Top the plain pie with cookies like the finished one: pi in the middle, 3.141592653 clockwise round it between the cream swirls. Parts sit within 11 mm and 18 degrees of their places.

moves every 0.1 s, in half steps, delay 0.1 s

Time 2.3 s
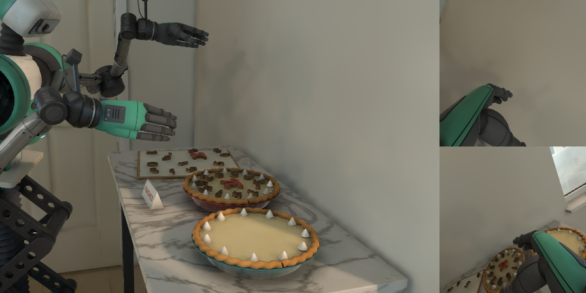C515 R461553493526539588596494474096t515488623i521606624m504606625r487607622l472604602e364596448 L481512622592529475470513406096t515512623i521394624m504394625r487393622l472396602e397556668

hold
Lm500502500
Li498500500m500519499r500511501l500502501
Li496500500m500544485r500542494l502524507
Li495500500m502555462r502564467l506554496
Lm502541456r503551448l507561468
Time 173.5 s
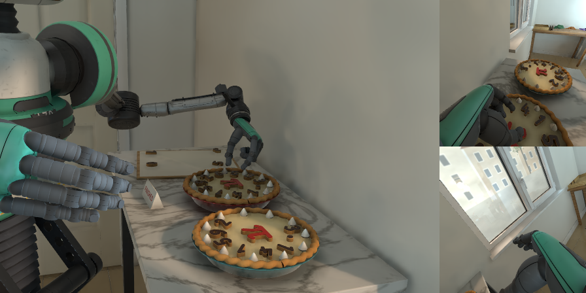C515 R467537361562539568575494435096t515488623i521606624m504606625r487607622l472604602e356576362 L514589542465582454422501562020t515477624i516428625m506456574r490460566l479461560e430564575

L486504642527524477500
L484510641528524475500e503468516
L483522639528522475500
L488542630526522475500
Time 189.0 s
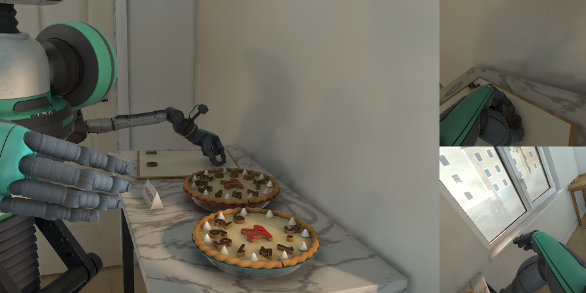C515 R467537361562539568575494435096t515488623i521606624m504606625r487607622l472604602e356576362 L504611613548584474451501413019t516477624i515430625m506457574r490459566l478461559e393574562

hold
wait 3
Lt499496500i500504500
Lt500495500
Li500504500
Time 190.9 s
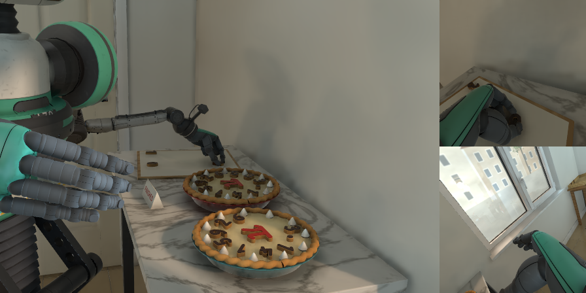C515 R467537361562539568575494435096t515488623i521606624m504606625r487607622l472604602e356576362 L504611613548584474451500413007t516469624i516437625m507456570r490459561l479461556e393574562

L500498500
L502482498
L501462494498502500500
L505432479495508497500
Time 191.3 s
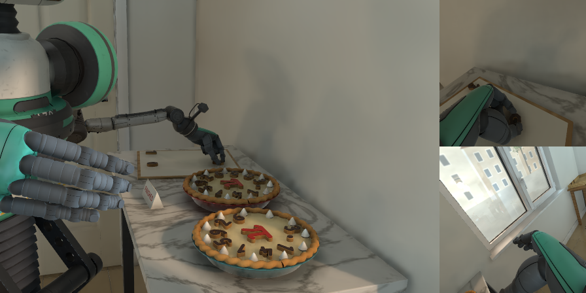C515 R467537361562539568575494435096t515488623i521606624m504606625r487607622l472604602e356576362 L504609612548584473451500413007t516469625i516436625m507456568r490459560l479460555e393574562

L509414458495514493500
L520416430492522489500
L530434406490532488500
L538460388487538486500t500494499i500506499
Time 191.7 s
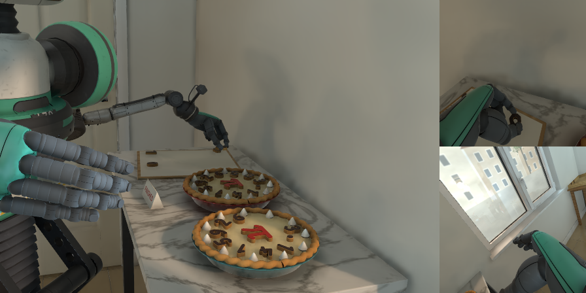C515 R467537361562539568575494435096t515488623i521606624m504606625r487607622l472604602e356576362 L506593602548580464441499419007t516469625i516436625m507456568r490459560l479460555e391571564

L543478381488542488500t500493498m500500499r500500499l500500499
L546494377488542490500i501507498m500499498r500499498e519506505
L548498376488542492500t501491498i502509498l500499498e528506509
L544502375491542493500i501509498m500499498r500499498e532506509
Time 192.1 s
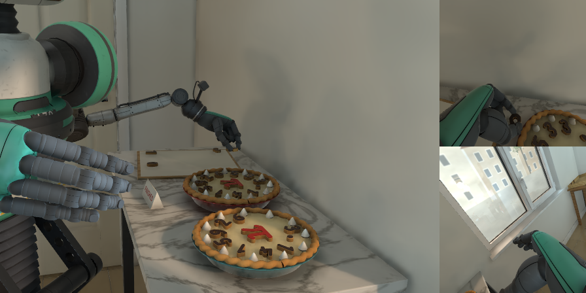C515 R467537361562539568575494434096t515488623i521606624m504606625r487607622l472604602e356576362 L514589577541573446421499439007t516468624i515437625m507456567r490458559l478460554e393572564

L539502374493542495500m500500498r500499498l500499498e538506510
L535502370495542497500m500500498e543504513
L530502369498542498500e547502516
L524500368502540500500e552496518
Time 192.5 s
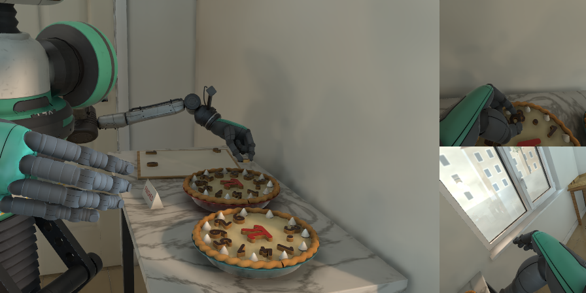C515 R467537361562539568575494434096t515488623i521606624m504606625r487607622l472604602e356576362 L521589551526570433407500464007t516468625i515437626m507455564r490457557l478459552e401573566

L520500367504540501500
L514500366509540503500
L511500364510540500500
L509502364512540500500
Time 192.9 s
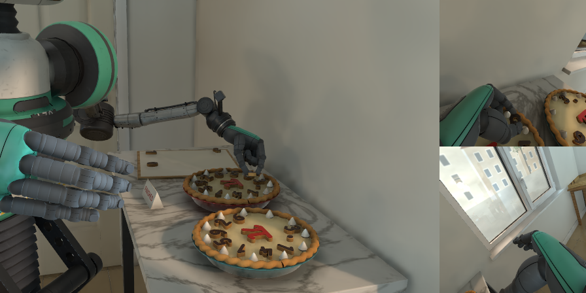C515 R467537361562539568575494434096t515488623i521606624m504606625r487607622l472604602e356576362 L523590524505573432400500491007t516468625i515437626m507455564r490457557l478458552e412572570

L509506364512538500500
L510516368514536498500
L510528379516534497500e598472502
L509536409515526495500
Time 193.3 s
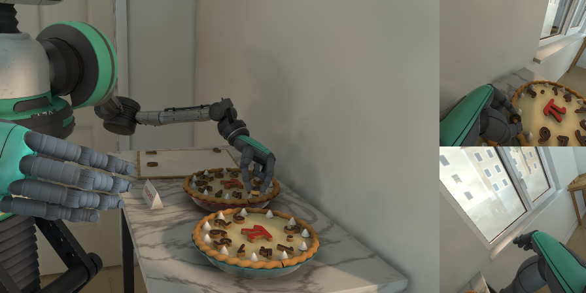C515 R467537361562539568575494434096t515488623i521606624m504606625r487607622l472604602e356576362 L524592497489579440402499518007t516468625i515437626m507455564r490457557l478459552e430568573

L508538442513518496500
L505526471508508497500
L502510489
Lt500493498i501507498
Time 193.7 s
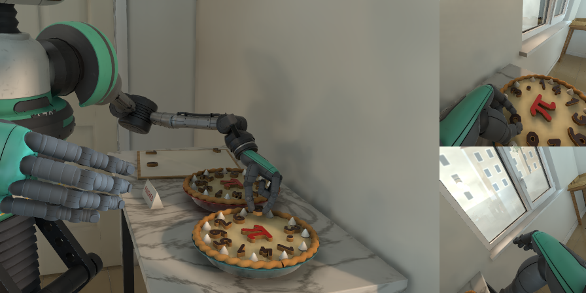C515 R467537361562539568575494434096t515488623i521606624m504606625r487607622l472604602e356576362 L525599487484584448404499529007t516468625i515437626m507455564r490457557l478458552e442566571

L500500502t500495499i501505499m500500501l501500501
Lm500500502r500501502l501501502
L500502500m500501503
L500506500r500501502l500501502
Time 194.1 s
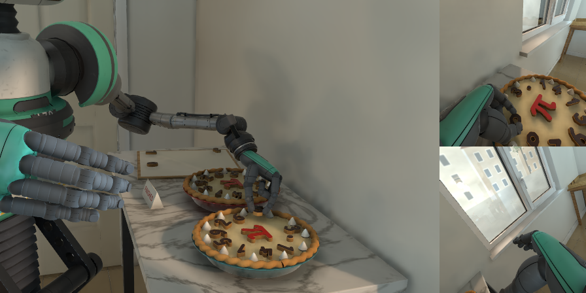C515 R467537361562539568575494435096t515488623i521606624m504606625r487607622l472604602e356576362 L525599487484584448404500528008t516468625i515436626m507456565r490458558l479459553e441566571

L498508500
L498510500
L500510500500498500500
L500512500
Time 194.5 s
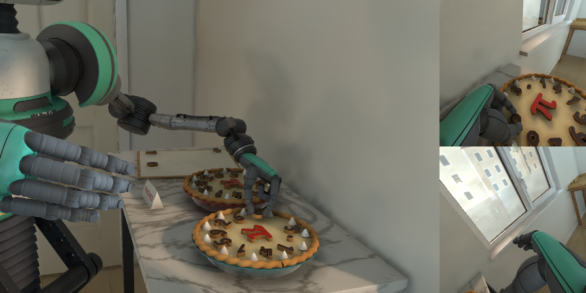C515 R467537361562539568575494435096t515488623i521606624m504606625r487607622l472604602e356576362 L525601487485584448404500528007t516468625i515436626m507457567r490458559l478460554e441567570

L500510500
L500508500
L500506500
hold
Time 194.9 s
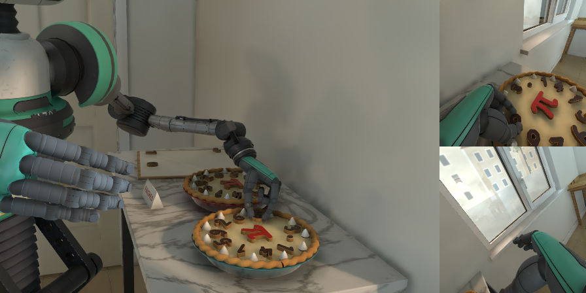C515 R467537361562539568575494435096t515488623i521606624m504606625r487607622l472604602e356576362 L525603487485584448404500527007t516468625i515436626m507457567r490458559l478460554e441568570

L498504500
L500504500
L500500500
hold
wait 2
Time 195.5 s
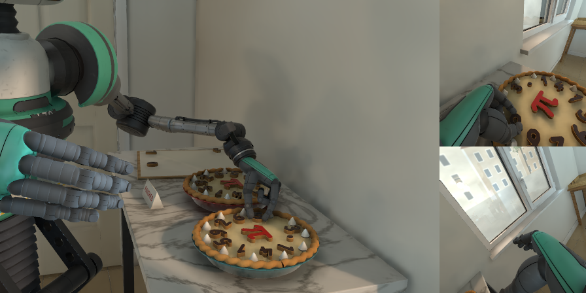C515 R467537361562539568575494435096t515488623i521606624m504606625r487607622l472604602e356576362 L525603487485584448404500527007t516469625i516437626m507457567r490458559l478460554e440568570

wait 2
Lt500496499i500505499m500500501r500500501
L500498500t500498499i500502499
Lt500501500i500499500m500500499r500500499
L500496500t500501500m500500499r500500499
L500490500t500502500i500498500
L498482500t500502500i500498500
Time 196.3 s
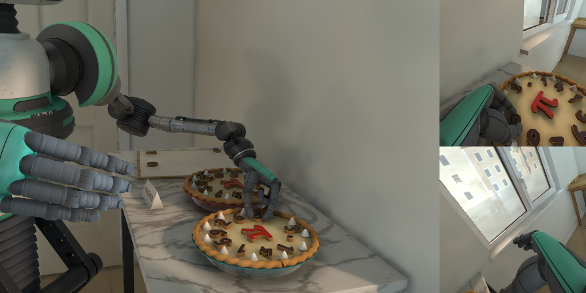C515 R467537361562539568575494435096t515488623i521606624m504606625r487607622l472604602e356576362 L525603487485584448404500527009t516470625i515435626m507457567r490458559l478460554e441568570

L497474509t500505500i500495500m500500501
L495472517t500505500i500496500m500500502r500501503l500500502
L492474522i500498500m499499504r500501505l501501503
L491480520t500501500m499500506
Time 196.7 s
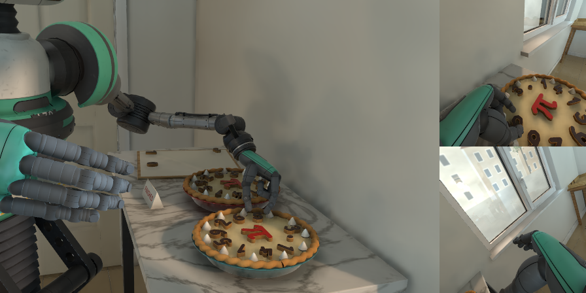C515 R467537361562539568575494435096t515488623i521606624m504606625r487607622l472604602e356576362 L525598489485584448404500527015t516474625i515431626m507457567r490459560l478460555e440566571

L494488513r500501503l501501503
Lr500500502l500500502
Lm500500502
Lt499500499l500500501
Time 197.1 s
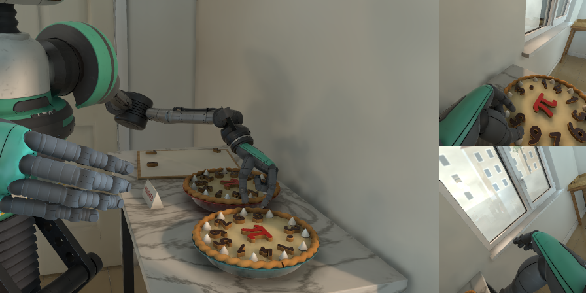C515 R467537361562539568575494435096t515488623i521606624m504606625r487607622l472604602e356576362 L523596491485584448404500527017t516475625i516431626m506457573r490460565l479461559e438564573

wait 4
L500500502
hold
hold
hold
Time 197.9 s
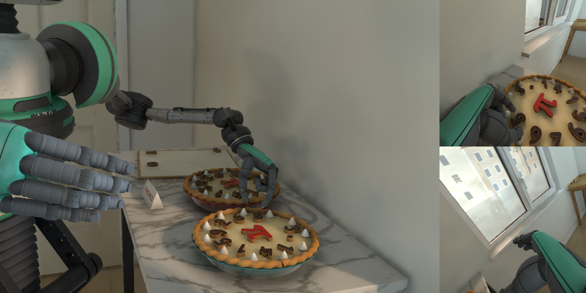C515 R467537361562539568575494435096t515488623i521606624m504606625r487607622l472604602e356576362 L523596491485584448404500527017t515475624i516431626m506457574r490460566l479461560e438564573

L498480500494500501500t500506500i499495499
L499464508490496502500t500508500i499492499
L500466549486480502500
L502482595486460502500i500496500
L500494630490446502500
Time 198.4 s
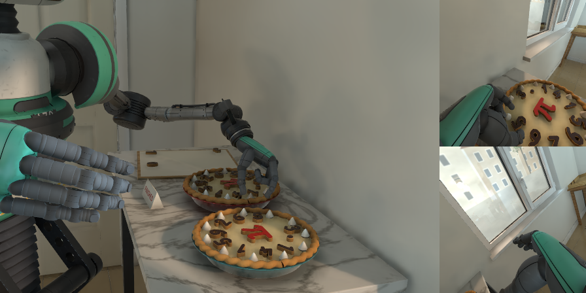C515 R467537361562539568575494434096t515488623i521606624m504606625r487607622l472604602e356576362 L524591494487581442403500523027t515482624i515424625m506457574r490460566l479461560e435564574

L498498640494440499500
L498500642496438499500
L500502640496438501500
L499500636498438500500
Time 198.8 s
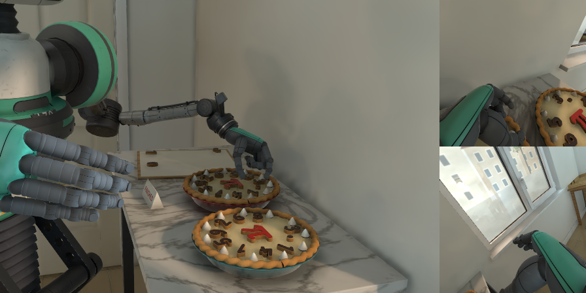C515 R467537361562539568575494435096t515488623i521606624m504606625r487607622l472604602e356576362 L525589521511577437401501484028t515483624i515423625m506457574r490460566l479461560e414570572

L495502637500436500500
L491502637502434500500
L487500636502434502500
L482500633505434503500e481520473
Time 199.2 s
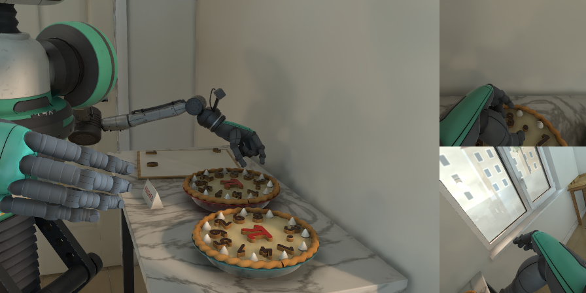C515 R467537361562539568575494435096t515488623i521606624m504606625r487607622l472604602e356576362 L525590548537576446417500444028t515483624i515423625m506457574r490460566l479461560e403575565

L478500630505434505500e492518479
L473500628507432507500e505516483
L471500627508432511500e516516489
L468498623506432513500e528510499
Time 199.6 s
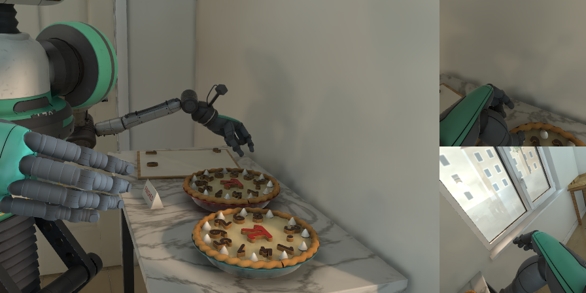C515 R467537361562539568575494435096t515488623i521606624m504606625r487607622l472604602e356576362 L521590575554578469450500413028t515483624i515423625m506457574r490460566l479461560e401579561

L464498620505434515500e536504508
L463500618503434518500e543496517
L463502618503434518500e550490522
L463508618501432518500e559484526
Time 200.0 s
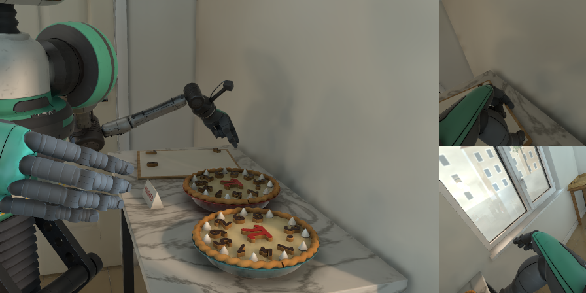C515 R467537361562539568575494435096t515488623i521606624m504606625r487607622l472604602e356576362 L514590601554584496493500400028t515483624i515423625m506457574r490460566l479461560e407580562

L466514620499432518500e566480529
L470524621495434519500e576472532
L476536620493436519500e582466529
L483550613493440517500e588458526
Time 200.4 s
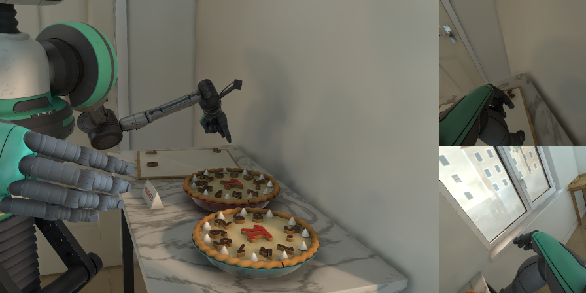C515 R467537361562539568575494434096t515488623i521606624m504606625r487607622l472604602e356576362 L507593626540590516538500407028t515483624i515423625m506457574r490460566l479461560e419576567

L487558604494448513500
L491552581496460511500
L493536556495472507500
L497516529499484504500
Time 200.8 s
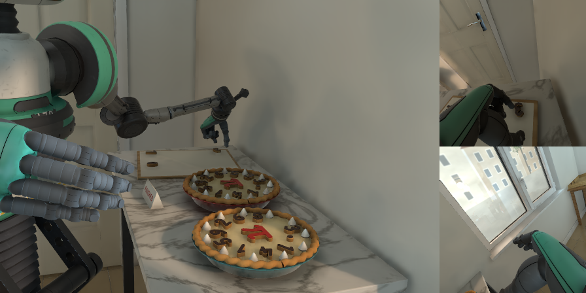C515 R467537361562539568575494435096t515488623i521606624m504606625r487607622l472604602e356576362 L503604647524594522568500427028t515483624i515423625m506457574r490460566l479461560e436568571

hold
hold
hold
hold
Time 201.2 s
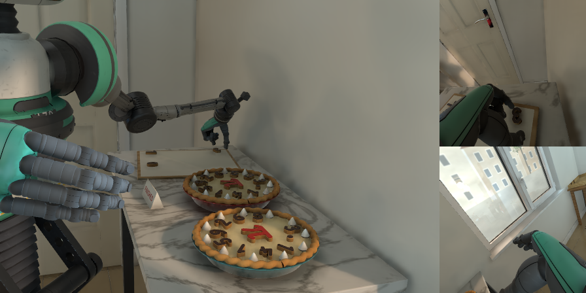C515 R467537361562539568575494435096t515488623i521606624m504606625r487607622l472604602e356576362 L503606650521595523573501432028t515483624i515423625m506457574r490460566l479461560e441565572

L498502502
L497504505500498500500
L493504507
L493504509
L493504509500498500500
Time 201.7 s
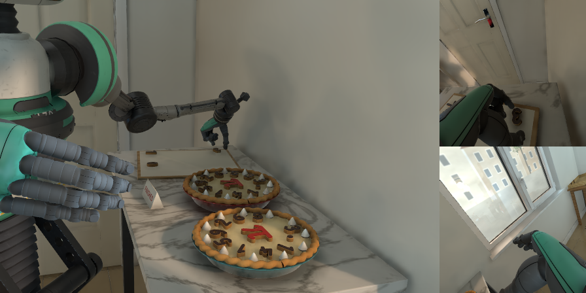C515 R467537361562539568575494435096t515488623i521606624m504606625r487607622l472604602e356576362 L502606651521595523574501432028t515483624i515423625m506457574r490460566l479461560e441565572

L493504509
L493504509500498500500
L493506507500498500500
L495508507
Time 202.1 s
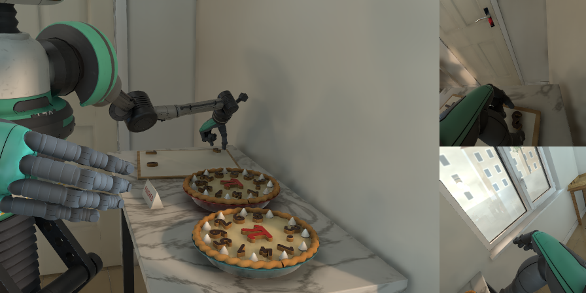C515 R467537361562539568575494435096t515488623i521606624m504606625r487607622l472604602e356576362 L501607653521595524574501433028t515483624i515423625m506457574r490460566l479461560e441564572

L497510505500498500500
L498510502
L500508500
L500506500
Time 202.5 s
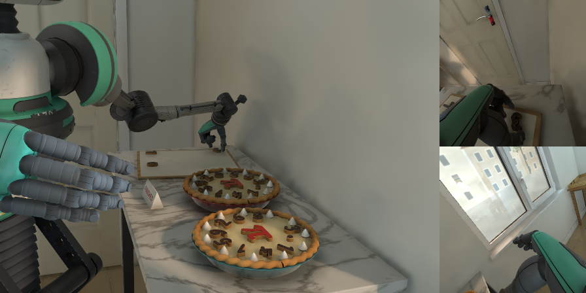C515 R467537361562539568575494435096t515488623i521606624m504606625r487607622l472604602e356576362 L500609654520595524575500434028t515483624i515423625m506457574r490460566l479461560e442564572

L500506500
L500506500
L500506500
L500500500
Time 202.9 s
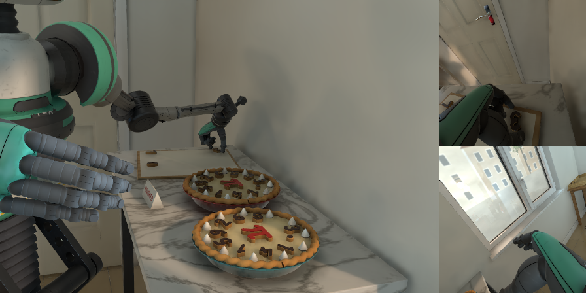C515 R467537361562539568575494435096t515488623i521606624m504606625r487607622l472604602e356576362 L500610654520595524575500434028t515483624i515423625m506457574r490460566l479461560e442564572

hold
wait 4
Lt500497500i500502500
Lt500495500i500504500
Li500504500
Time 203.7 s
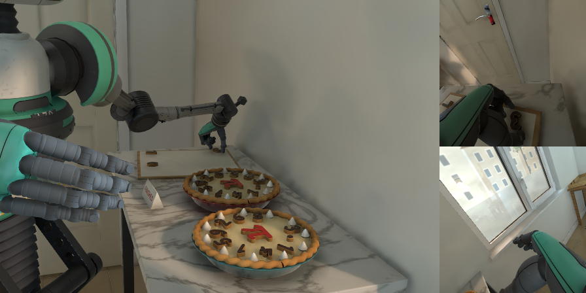C515 R467537361562539568575494435096t515488623i521606624m504606625r487607622l472604602e356576362 L500610654520595524575500434027t515482624i515424625m506457574r490460566l479461560e442564572

Lt500496500i500504500
Lt500496500i500504500
Li500504500
Lt500497500i500504500
Lt499500500i500501500
Lt500496499i500505499m500500498r500500499l500500499
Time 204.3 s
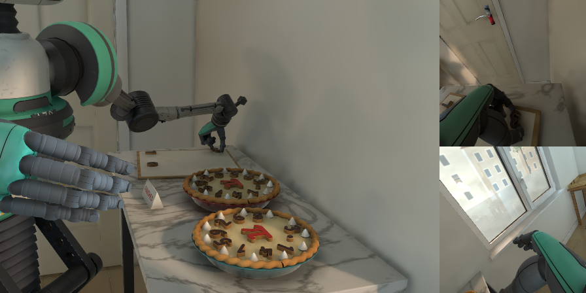C515 R467537361562539568575494435096t515488623i521606624m504606625r487607622l472604602e356576362 L500610654520595524575500434020t515477624i515429625m506457574r490460566l479461560e442564572

Lt500494499i500506499m500500497r500500497l500500497
Lt500493499i500507499m500500497l501500497
Lm500500497r500500497
Lt500492499i501507499m500500497r500500497l501499498
Lm500500497l500500498
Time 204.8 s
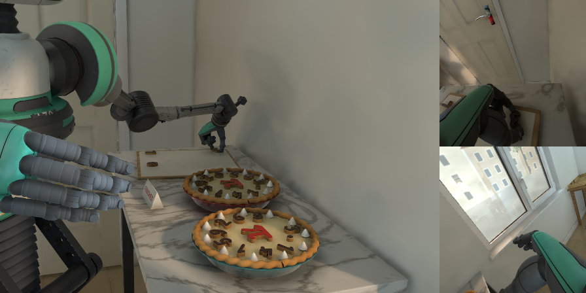C515 R467537361562539568575494435096t515488623i521606624m504606625r487607622l472604602e356576362 L500610654520595524575500434018t515476624i515430625m506457570r490460562l479461556e442564572

Lm500500497r500500497l500500498
Li501508498m500500497l500500498
L500488498500502500500m500500497r499499497l500499498
L501468494500504498500
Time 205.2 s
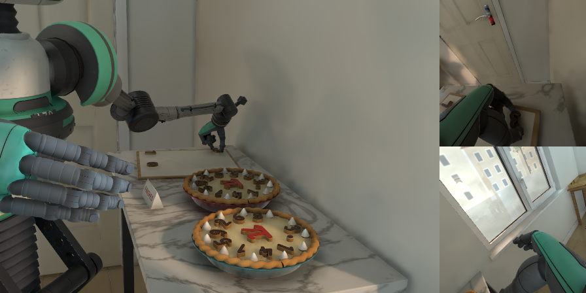C515 R467537361562539568575494435096t515488623i521606624m504606625r487607622l472604602e356576362 L500610654520595524575500434018t515476624i515430625m506457566r491460559l479461554e442564572

L505442479501516496500m500499498l500499499
L507422458505532493500
L510420437507548493500t501492498r500499499l500499499
L517434424507558491500
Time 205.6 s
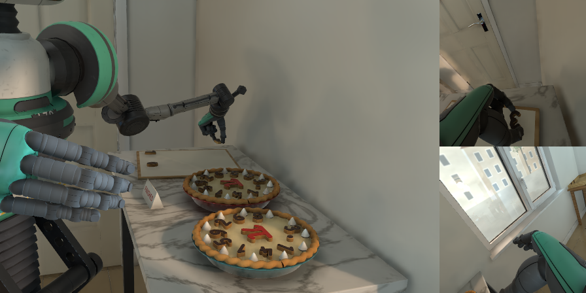C515 R467537361562539568575494435096t515488623i521606624m504606625r487607622l472604602e356576362 L502598648527594522564500423018t515476624i515430625m506456564r490459558l478459552e435567572

L525454419505566491500
L529472418503568491500e432526483
L531482420501568492500e438520484
L533490419501570492500e449516484
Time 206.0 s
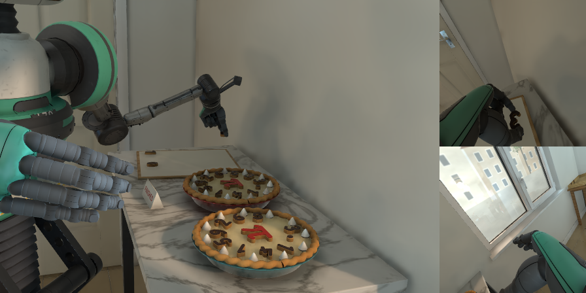C515 R467537361562539568575494435096t515488623i521606624m504606625r487607622l472604602e356576362 L507590631539591510525500403018t515476624i515430625m506456564r490458557l478459552e420574569

L535494419499570492500e457512485
L535496419497570492500e463506488
L537498419496570490500e472502493
L537500419496570490500
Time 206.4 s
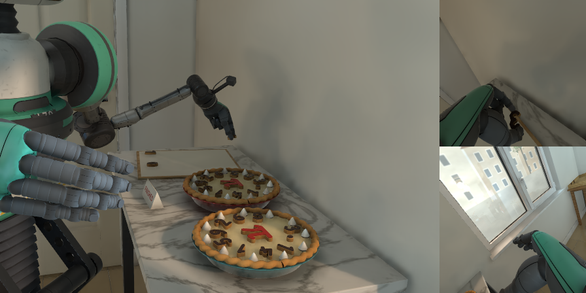C515 R467537361562539568575494435096t515488623i521606624m504606625r487607622l472604602e356576362 L513588614544589490478500403018t515476624i515430625m506456564r490458557l478459552e411576566

L539502418495570493500
L539502418495570495500
L536502417495570495500
L534502415495570495500
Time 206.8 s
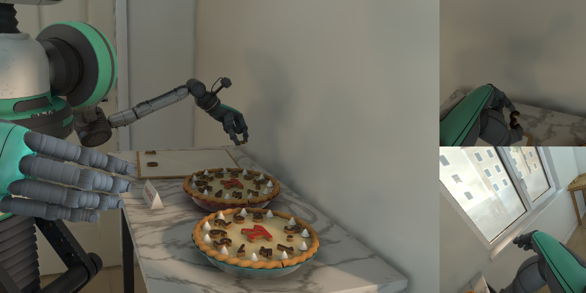C515 R467537361562539568575494435096t515488623i521606624m504606625r487607622l472604602e356576362 L520589597537587468435500424018t515476624i515430625m506456564r490458557l478459552e409575567

L534502413495570497500
L533500411496570499500
L531500409496570499500
L529500408496570499500
